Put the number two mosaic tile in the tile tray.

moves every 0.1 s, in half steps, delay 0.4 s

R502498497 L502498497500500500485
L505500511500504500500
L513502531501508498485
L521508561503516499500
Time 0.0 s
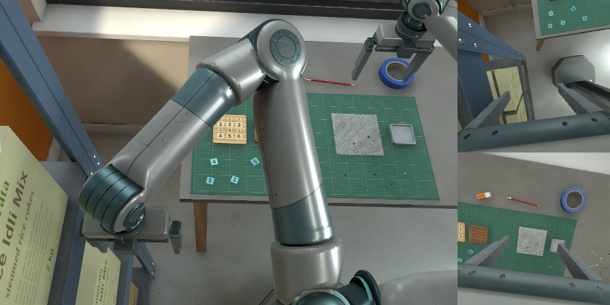C563 R613714420500600500600500499128e674681371 L466695298500600500600500499128e522628360

L530512589504522498485
L537516611504528498500
L541520623505530496486e605542524
L545522628505532496500e607542518
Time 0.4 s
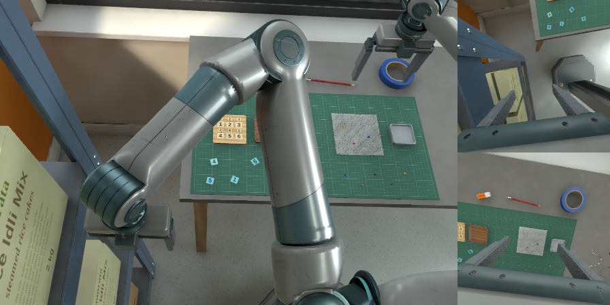C563 R613714420500600500600500499128e674681371 L468696302501600500600499495099e526629361

L544524630506532495485e600540514
L544524630506534495500e591540509
L544526633506534495485e586540506
R501498498 L542528632505534496500e578538503
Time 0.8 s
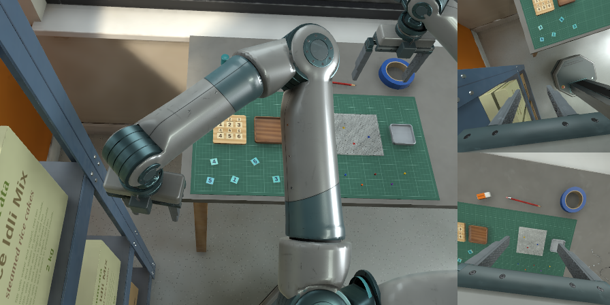C563 R613715420500600500600500499128e674681371 L474699322503600502598498479070e542636366

L544530630505534496500
L544532630508536496500
L544534630508536496500
L544536630508536496500
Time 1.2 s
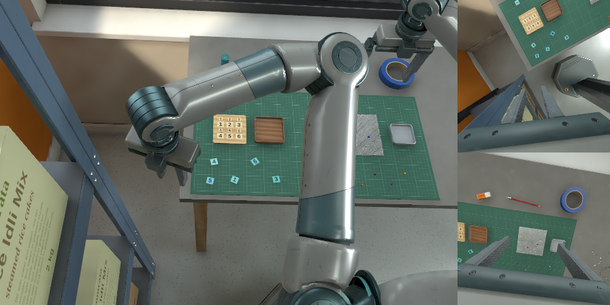C563 R613714420500600500600500499128e674681371 L481704343506600503592496461040e557642367

L542540629508536496500
L540542628508538496500
L540546625507538493500
L540548625509540494500
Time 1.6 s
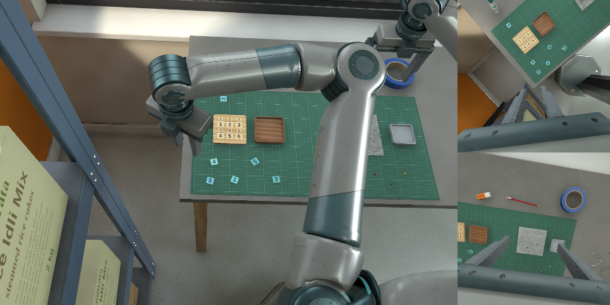C563 R613715420500600500600500499128e674680371 L488710365509600503582495443040e566648367

L541554623509540494500e498530506
L540558621508542496500
L539562619508542496500
L537568616509542494500
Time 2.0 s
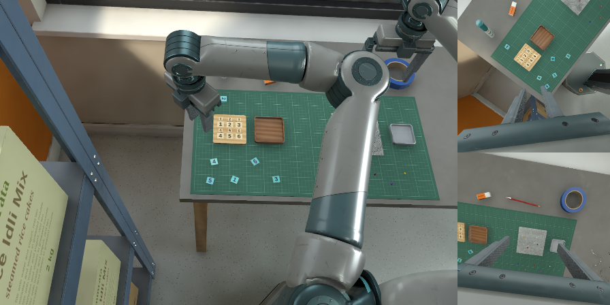C563 R613715420500600500600500499128e674680371 L494717386513599504567494426040e569654367

L534574612509544494500
L532580605509546494500
L531588599509546494500
L529592588509546494500
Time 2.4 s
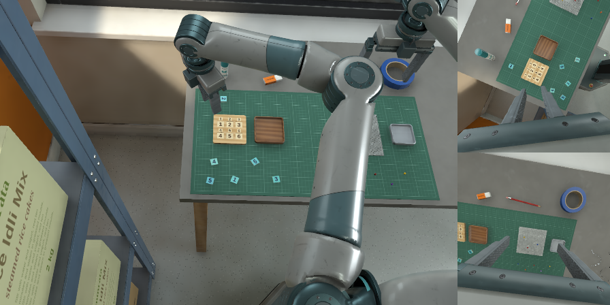C563 R613715420500600500600500499128e674680371 L501728406517599503547494412040e567660369

L524594578509544494500
L518586561509540494500
L512570545508532496500
L508548527507522497500
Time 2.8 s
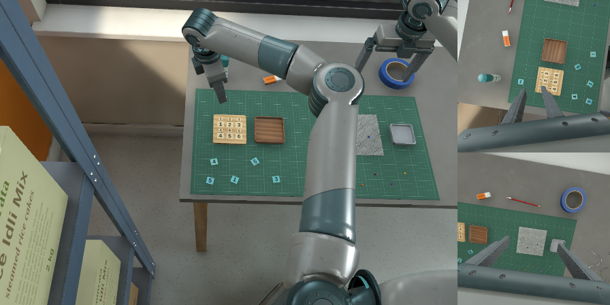C563 R613715420500600500600500499128e674681371 L507742422521598501523496403040e561669371

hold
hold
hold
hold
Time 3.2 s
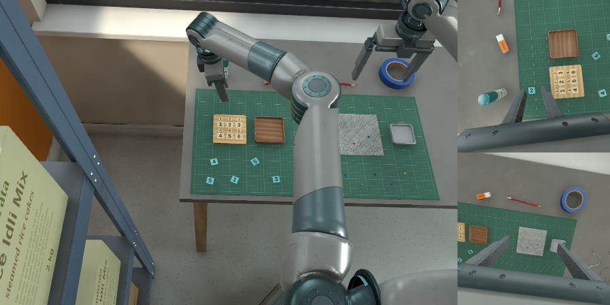C563 R613715420500600500600500499128e674681371 L510755431524597499503498400040e553677372

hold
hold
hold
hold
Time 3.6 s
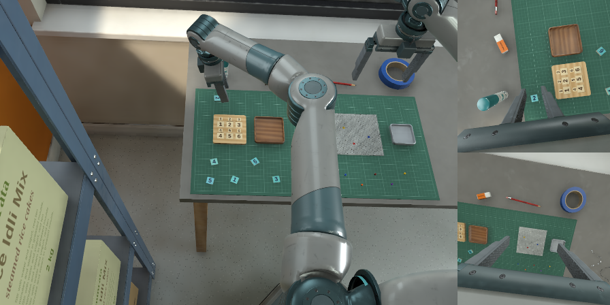C563 R613714420500600500600500499128e674680371 L510757432524597500501499400040e553677372

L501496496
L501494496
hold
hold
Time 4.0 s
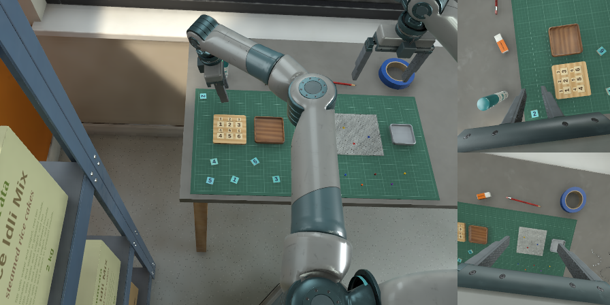C563 R613715420500600500600500499128e674680371 L510757432524597500501500400040e553677372

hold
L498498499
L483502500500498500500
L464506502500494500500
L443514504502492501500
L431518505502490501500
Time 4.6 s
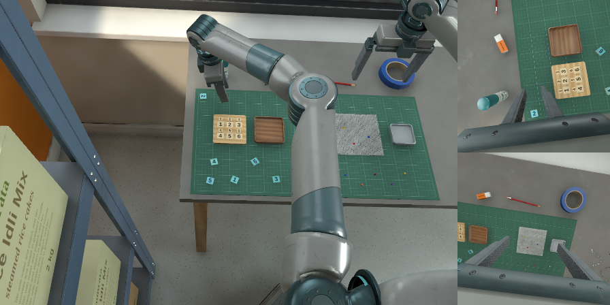C563 R613715420500600500600500499128e674680371 L510756432524597500501500400040e553677372

L433520505503490499500
L443520504503492499500
L463518504502494501500
L480514501
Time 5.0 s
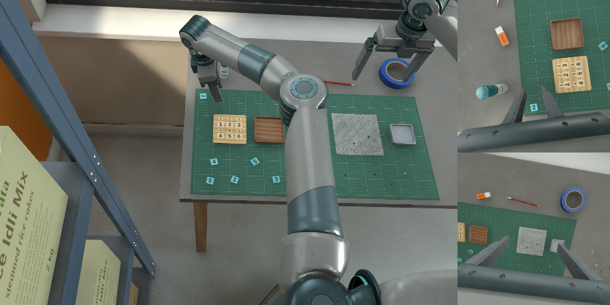C563 R613715420500600500600500499128e674680371 L502758433524597501505500400040e545679372

L494508498500498500500
hold
hold
L501498498
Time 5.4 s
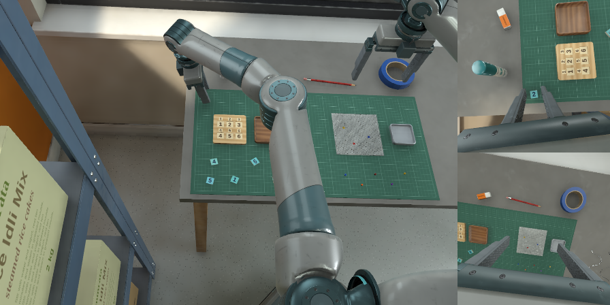C563 R613715420500600500600500499128e674680371 L494762434524597502508500400040e537681372

L501498498500500500496
hold
hold
L502496497502500501496
hold
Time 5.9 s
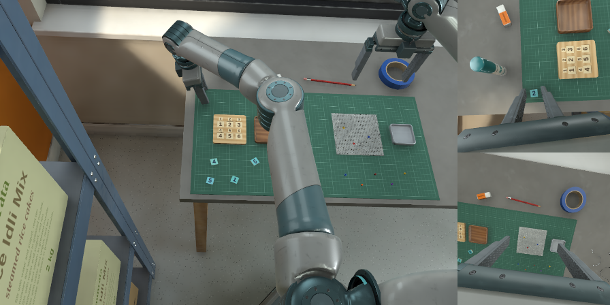C563 R613715420500600500600500499128e674680371 L494763434524597502509500400040e536682372

L502496497500500500496
L502496497500500500500
L501498498500500500496
hold
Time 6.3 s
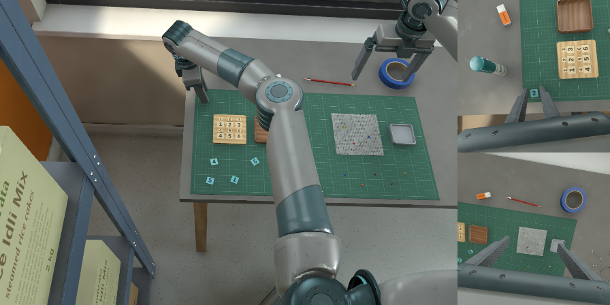C563 R613715420500600500600500499128e674680371 L494763434524597502509500400032e537682372

L502498497500500500496
hold
L501496496500500500496
hold
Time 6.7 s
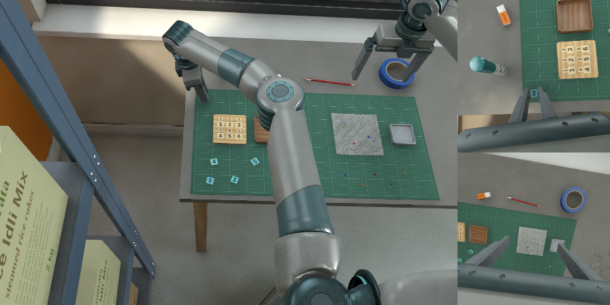C563 R613715420500600500600500499128e674680371 L494763434524597502509500400024e537682372

L501496498
hold
hold
hold
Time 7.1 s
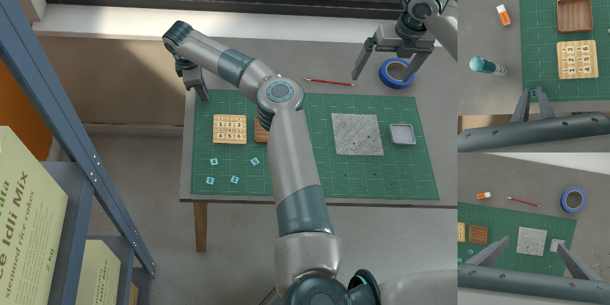C563 R613715420500600500600500499128e674680371 L494763434524597502509500400019e537682372

hold
Le488488499
Le486476500
Le480466501
Le478462500
Le476462500
Re494498501 Le472462498
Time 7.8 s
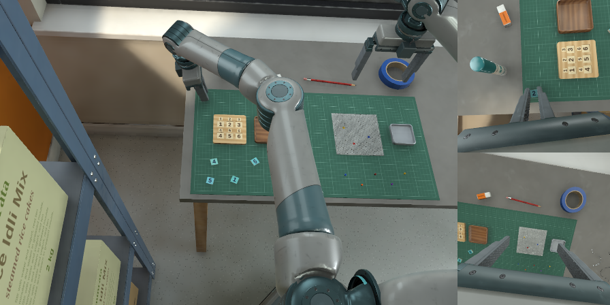C563 R613714420500600500600500499128e674680371 L494763434524597502509500400019e536680372

Le468464497
Le469468496
L505486496e479466495
L510468492500502500500
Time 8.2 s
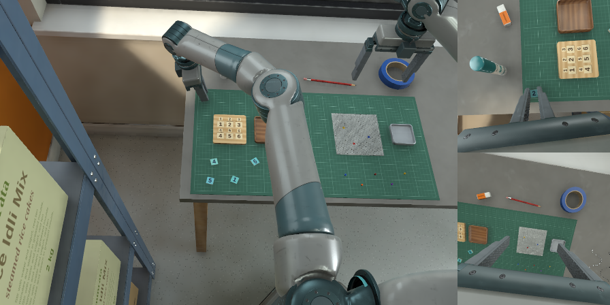C563 R613714420500600500600500499128e674680371 L494763434524597502509500400019e533672372

L528450481500504500500
L556438466501506498500
L583440451499506497500
L601450439499508497500
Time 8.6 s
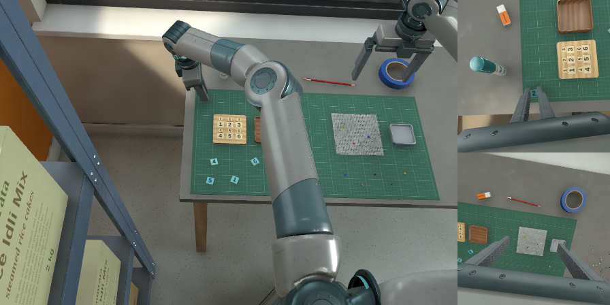C563 R613715420500600500600500499128e674681371 L494762434524597502509500400019e531665371

L610464433498508496500
L614478431498508496500
L615490429498508496500e604458477
L616502427e600466475
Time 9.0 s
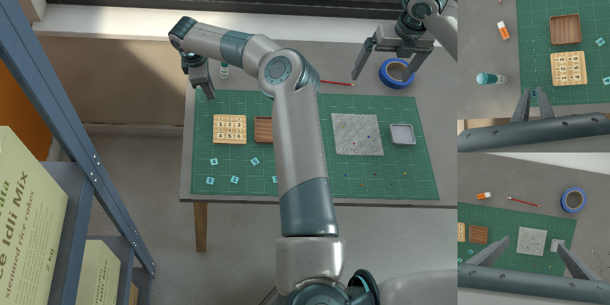C563 R613714420500600500600500499128e674681371 L503753429525597503506501400019e544652370

L615514429497508498500
L611528431498508496500
L595540440498508496500
L574548454499506497500
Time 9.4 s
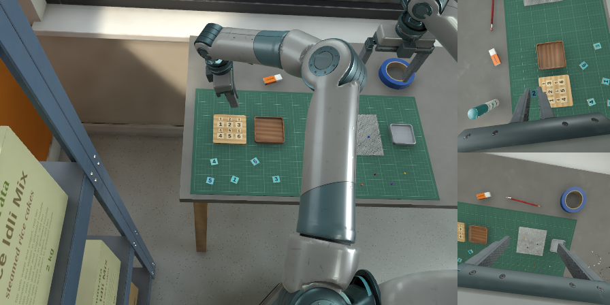C563 R613715420500600500600500499128e674681371 L521750418527596502502501400019e562643366

L549546468499506497500
L525538481
L511526491499504497500
hold
